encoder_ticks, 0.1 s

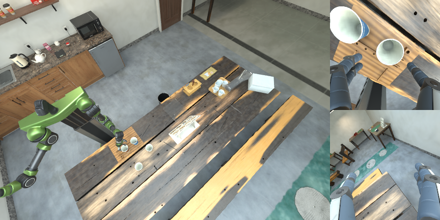R joints 58 71 87 78 -95 107, 578 -657 825, 84 -20 -51, -42 -83 -37, 126, tips 0 -75 146, 12 74 147, -12 74 147. L joints 11 -14 128 38 -97 120, 386 210 203, 0 0 -100, 50 -87 0, 100, tips 0 59 146, 12 -58 147, -12 -58 146. Torso joints 731. Base. Camera 1066 458 1850, -39 24 -89, 62 78 -6
2709,2861,3040,2938,969,3266,126,0,-75,146,12,74,147,-12,74,147,2173,1889,3509,2478,943,3409,100,0,59,146,12,-58,147,-12,-58,146,731,0,0,2048

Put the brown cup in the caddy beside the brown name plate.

2709,2861,3040,2938,969,3266,126,0,-75,146,12,74,147,-12,74,147,2173,1889,3509,2478,943,3409,100,0,59,145,12,-57,146,-12,-57,146,731,2,-4,2048
